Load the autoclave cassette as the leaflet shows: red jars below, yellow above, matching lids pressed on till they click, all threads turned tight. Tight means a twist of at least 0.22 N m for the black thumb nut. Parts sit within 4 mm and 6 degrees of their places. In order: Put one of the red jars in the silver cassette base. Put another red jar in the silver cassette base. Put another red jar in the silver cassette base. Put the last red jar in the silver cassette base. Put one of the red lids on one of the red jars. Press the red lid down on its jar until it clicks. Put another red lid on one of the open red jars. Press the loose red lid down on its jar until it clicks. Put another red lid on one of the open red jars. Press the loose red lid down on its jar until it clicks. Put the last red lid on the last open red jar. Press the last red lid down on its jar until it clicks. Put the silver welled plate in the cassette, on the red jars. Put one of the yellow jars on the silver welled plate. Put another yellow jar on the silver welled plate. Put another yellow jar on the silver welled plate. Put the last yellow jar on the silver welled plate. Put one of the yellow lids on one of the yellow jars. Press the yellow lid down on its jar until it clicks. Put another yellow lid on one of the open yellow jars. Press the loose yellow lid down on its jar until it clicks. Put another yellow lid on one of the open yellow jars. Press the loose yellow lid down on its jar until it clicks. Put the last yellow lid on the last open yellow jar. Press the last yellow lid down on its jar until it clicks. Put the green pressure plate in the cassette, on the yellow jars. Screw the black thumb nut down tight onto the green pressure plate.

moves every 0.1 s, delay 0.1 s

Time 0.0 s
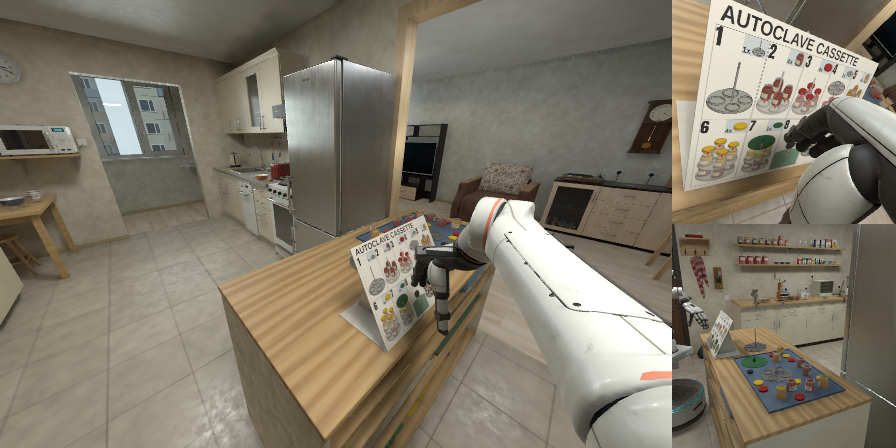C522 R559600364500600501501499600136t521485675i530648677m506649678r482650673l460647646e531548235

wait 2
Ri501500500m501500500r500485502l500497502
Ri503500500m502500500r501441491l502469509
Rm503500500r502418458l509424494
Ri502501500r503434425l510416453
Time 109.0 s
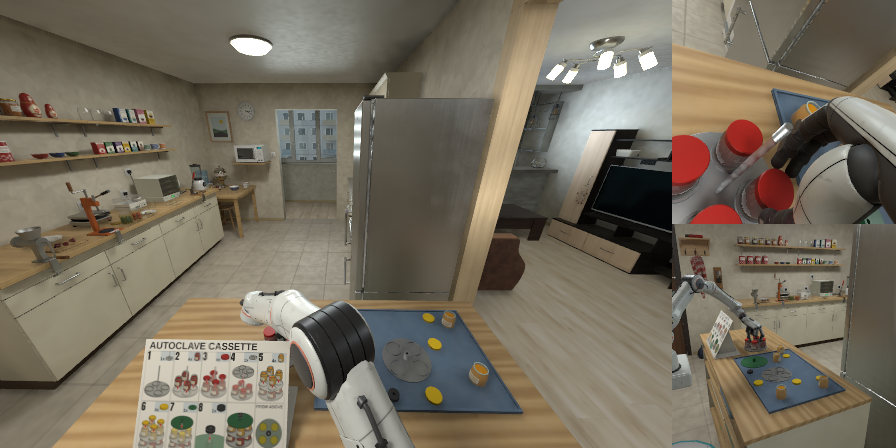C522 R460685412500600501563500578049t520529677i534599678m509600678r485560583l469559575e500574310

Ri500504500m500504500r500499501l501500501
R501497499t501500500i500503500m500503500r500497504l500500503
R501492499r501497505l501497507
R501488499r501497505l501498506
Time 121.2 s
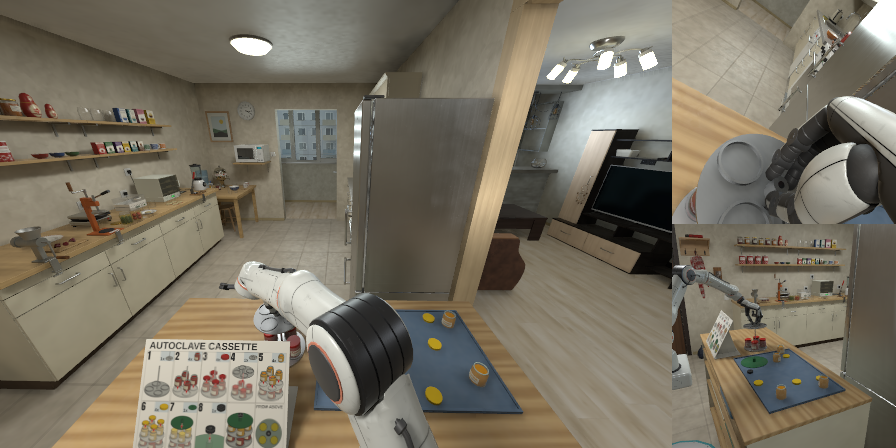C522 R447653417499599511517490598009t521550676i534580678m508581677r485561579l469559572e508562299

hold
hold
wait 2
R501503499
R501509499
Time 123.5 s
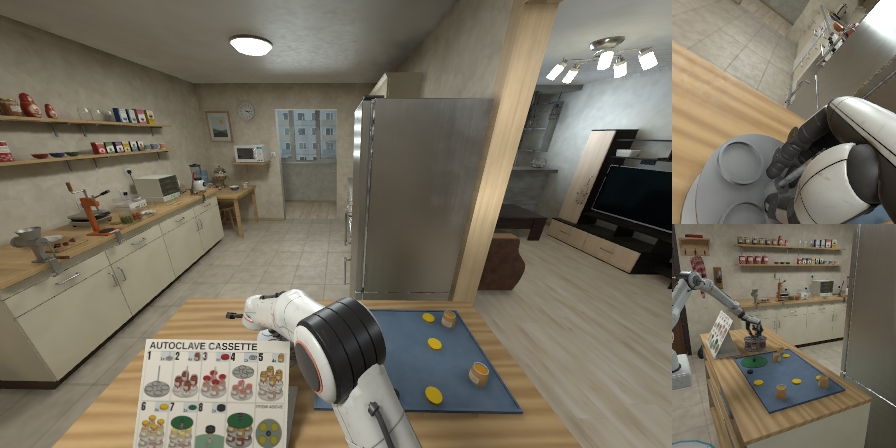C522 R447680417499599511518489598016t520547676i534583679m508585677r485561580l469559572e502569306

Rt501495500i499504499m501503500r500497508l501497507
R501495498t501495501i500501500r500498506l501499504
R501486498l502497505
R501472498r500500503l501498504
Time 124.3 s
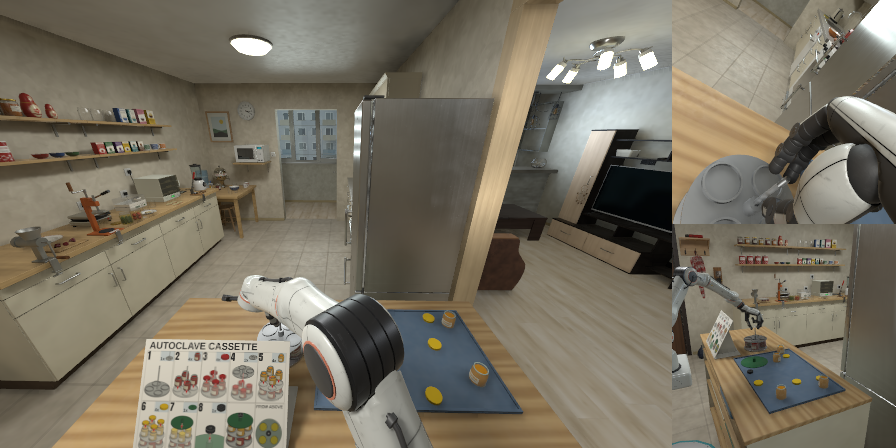C522 R447660417499599511518489598031t521540677i534593678m509593678r486558591l470555583e506564301

R524465513498497500500r500500502
R536484521497496500500
R543502525497495500500
R545515527498495500500
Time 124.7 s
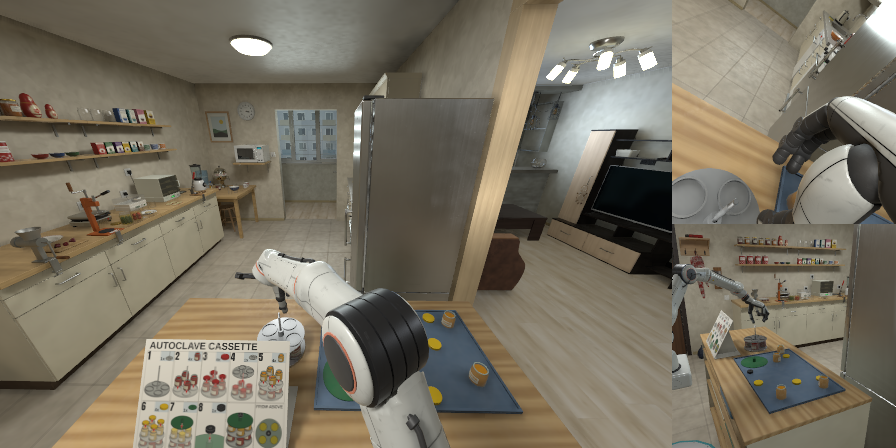C522 R458648424499600508513492599058t521527677i534606678m509606678r486558593l469555584e512561300

R544522526498495500500
R542525525498496500500
R542526525499496500500
R542527525499496500500
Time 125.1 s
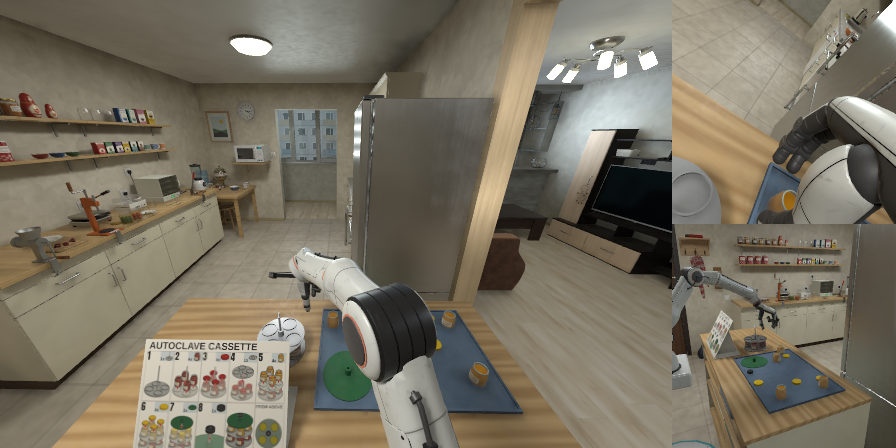C522 R477658435499600504505496600058t521527677i534606678m509606678r486558593l469555584e518564307

R542528524499496500500
R539529522499496500500
R534534519499497500500
R524533514499498500500
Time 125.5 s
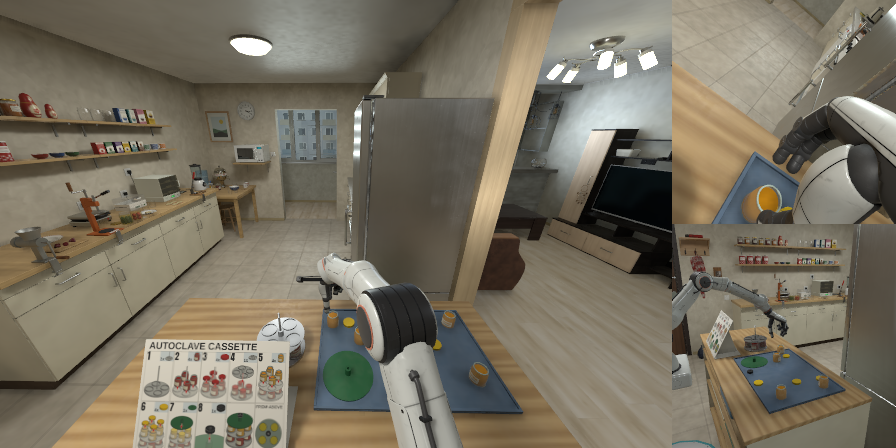C522 R494671446499600500498500600058t521527677i534606678m509606678r486558593l469555584e523570317

R511527506
R503516500
hold
R500500499
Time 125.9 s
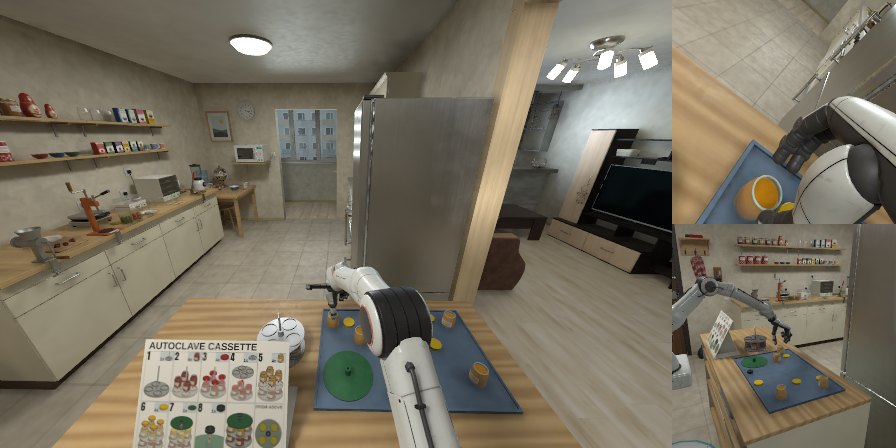C522 R498682448499600499497501600058t521527677i534606678m509606678r486558593l469555584e525576323

hold
hold
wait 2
R500499498
hold
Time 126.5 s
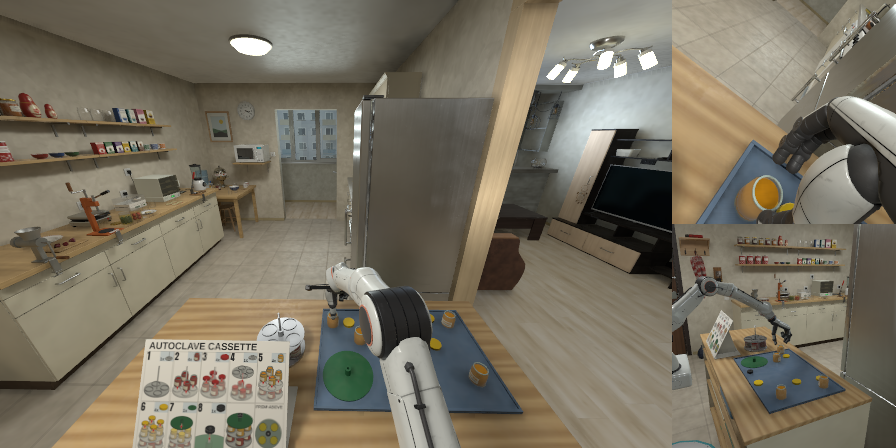C522 R498682448499600500497500600058t521527677i534606678m509606678r486558593l469555584e525576323

hold
hold
R501504500501500500500
R501510500
R501516499
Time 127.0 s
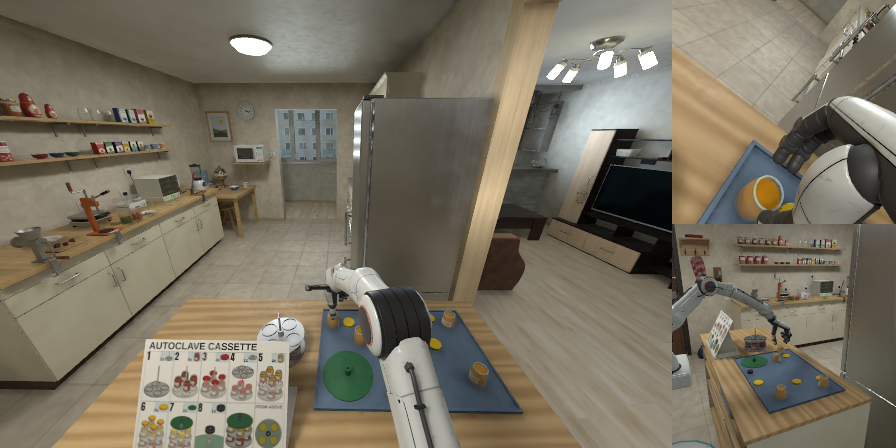C522 R498682449499600500497500600058t521527677i534606678m509606678r486558593l469555584e525576323

R501518499
R501517499
R501512499t500505500i500497500m500497500
R501507498t500507500i500495500m500495500
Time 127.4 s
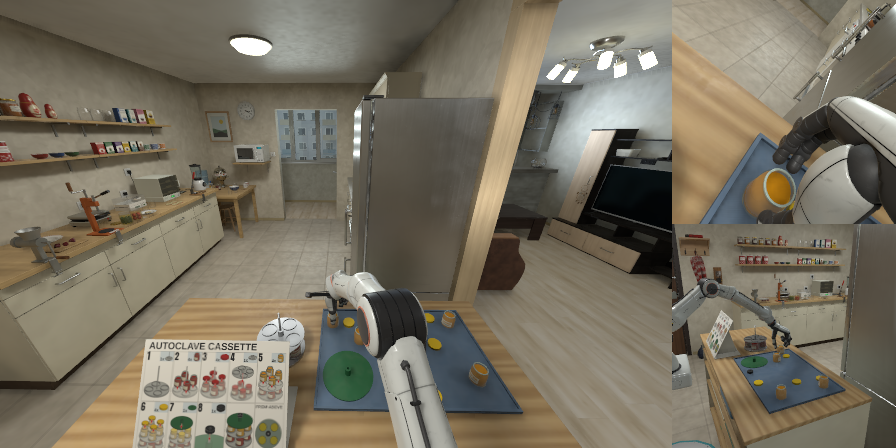C522 R498690449499600500497500600058t521527677i534606678m509606678r486558593l469555584e524579325

R501503499501500499500t500507500i500495500m500495500
R501500499t500500499i500495500m500495500
R501499499500500500500t500501500i500499500m500499500
Rt501510498i499495499m500496499r500500499l501500499
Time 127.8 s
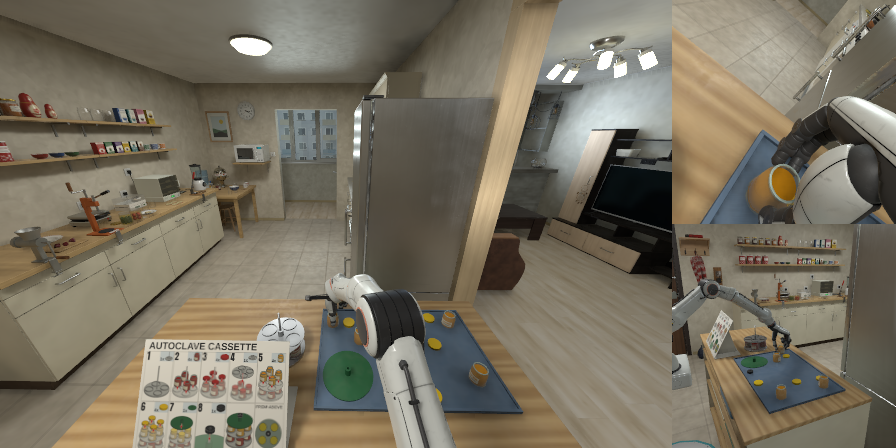C522 R498692449500600501497499600049t521531677i534601678m509602678r486558593l469555584e524580326

Rt502521496i499492498m499493497r500500496l501501496
R501498499t502527493i498489497m499489496
R500492499r500500496l501501496
R499483499i499488498m500489497r500500496l501501497
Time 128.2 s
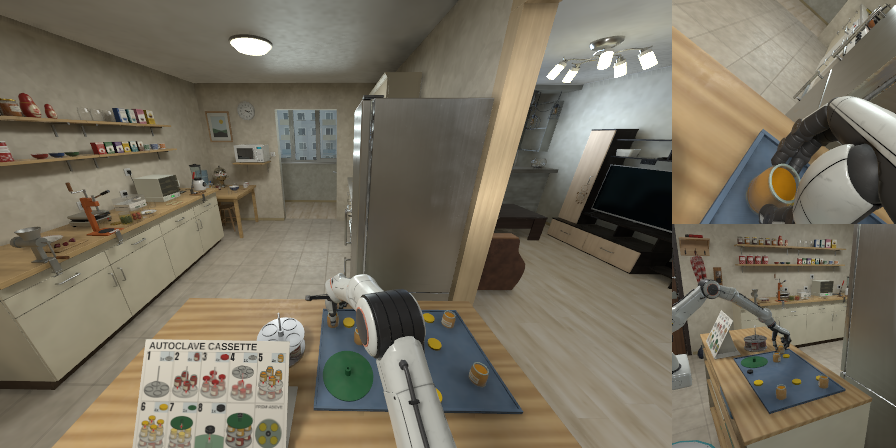C522 R498692448500600501497499600045t522534676i534600678m508600677r486558590l470556581e524580326

R494468498500499500500t501524494r500501496l501501497
R489458497500498500500i499487497r500501496l500501497
R479456497500497500500
R470461497500496500500m500488496r500501496l500501497
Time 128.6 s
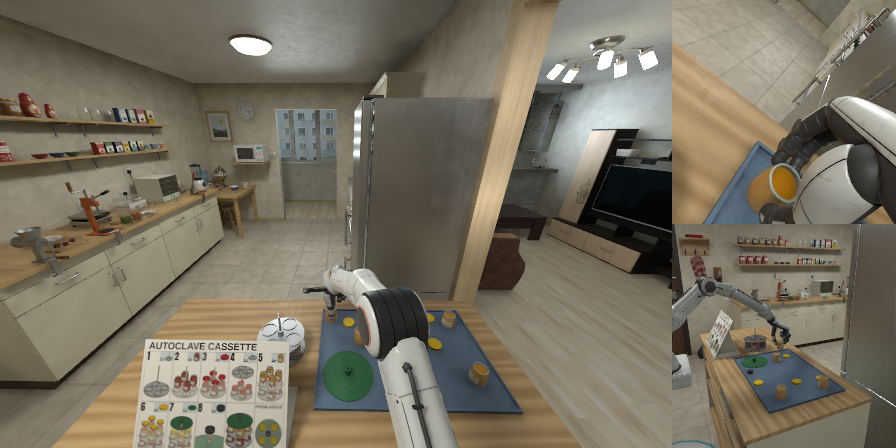C522 R495681448500600501496499600045t522534676i534601678m509601678r486558585l470558577e524575322

R462469497500495500500
R457476497500495500500r500501497l500501497
R454484496500495500500r499502498
R451488496500494501500
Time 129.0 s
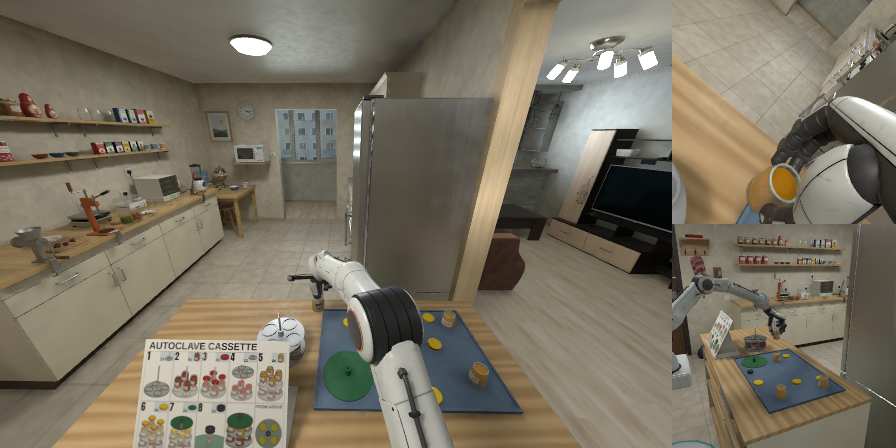C522 R479667447500600501489499599045t522534676i534600678m509601678r486559581l469559573e519574320

R451492495500494501500
R452495493500494500500
R452497489500494500500
R454497486500494501500
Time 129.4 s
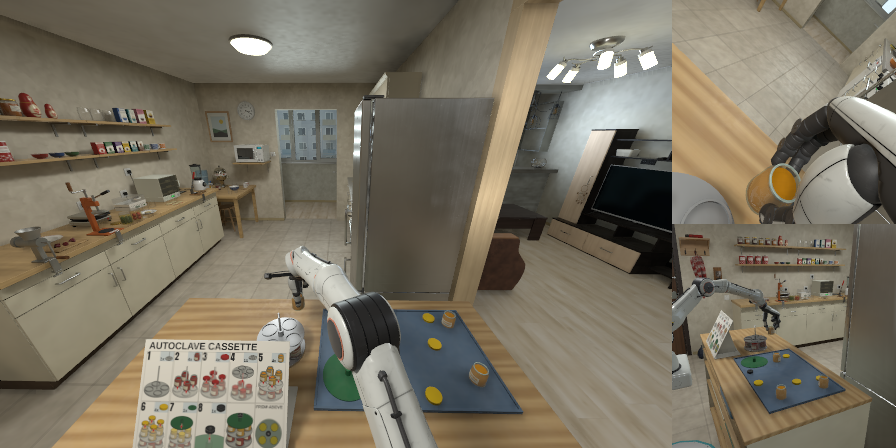C522 R458664445500600500481500598045t522534676i534600678m509601678r485561580l469559572e511579321

R458498479500494501500
R463498471501493501500
R473498463501494501500
R484498460500495501500
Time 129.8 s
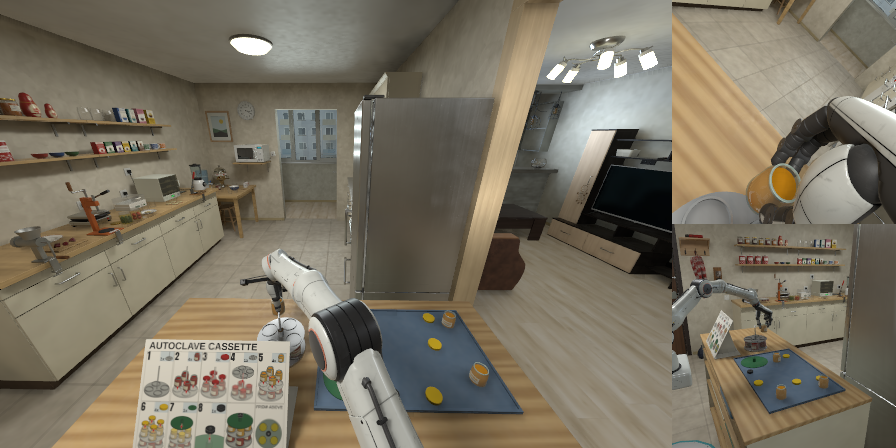C522 R439664436501600501471500596045t522534676i534600678m509601678r485561580l469559572e504580318

R495502469499496501500
R500506481
R502505492
R502501498
